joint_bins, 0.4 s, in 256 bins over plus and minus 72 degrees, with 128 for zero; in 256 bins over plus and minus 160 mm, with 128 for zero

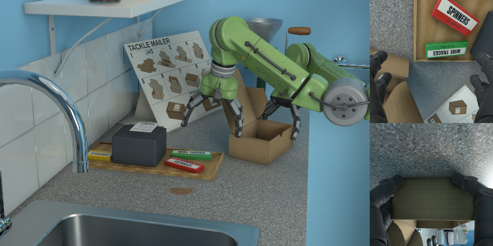R joints 1 -16 45 90 163 136 -28, 464 -64 33, 13 54 -83, -98 18 -4, 70, tips 19 -48 150, 18 38 151, -18 64 148, -18 -62 148. L joints 4 -2 71 54 135 144 -40, 573 183 114, 21 -18 -96, 95 28 15, 124, tips 18 70 146, 18 -70 146, -18 -70 146, -18 70 146. Torso joints 741. Base. Camera 121 1423 532, 37 -88 -30, -92 -40 1

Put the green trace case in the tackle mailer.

132 127 129 128 126 132 122 211 128 118 126 128 146 125 128 144 124 128 111 124 124 147 114 118 132 123 137 251 128 128 128 128 128 128 128 128 128 128 128 128 128 128 128 128
